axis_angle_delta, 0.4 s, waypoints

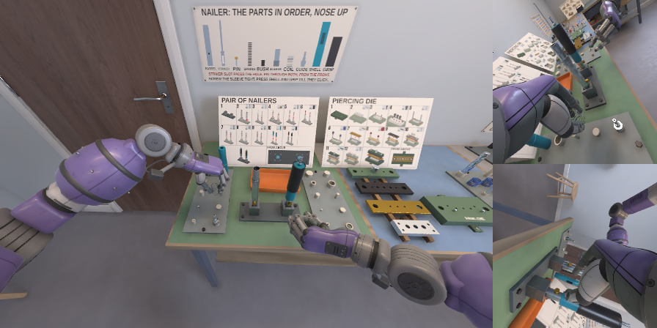R 434 -89 885, 87 37 -34, -39 92 0, 18, tips 15 24 124, 15 70 126, 6 44 74, -10 40 66. L 483 166 896, 2 -5 -100, -40 92 -5, 14, tips 16 -31 124, 24 -59 126, 6 -61 125, -10 -43 56. Base. Head 10 42. Camera 177 15 1295, 73 13 -67, 17 -99 0

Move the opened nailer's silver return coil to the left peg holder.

right position: 0.0 0.0 0.0; gripper: 1.8; thumb: 0.0 0.0 0.0; index: 0.0 0.0 0.0; middle: 0.0 0.0 0.0; ring: 0.0 0.0 0.0
left position: -0.1 0.0 -6.0; rotation: 1.00 -0.08 -0.04 0.3; gripper: 0.0; thumb: 0.2 -1.4 -0.4; index: -0.2 0.8 -0.3; middle: 0.1 0.4 -0.2; ring: 0.0 0.0 0.0
base: 0.0 0.0 0.0
